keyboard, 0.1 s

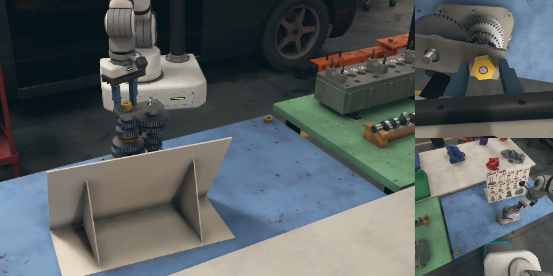R -211 671 1409, 0 100 0, -70 0 -71, 42. Base. Camera 902, 1 48 88, 100 -2 0

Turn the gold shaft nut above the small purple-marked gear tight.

> q12
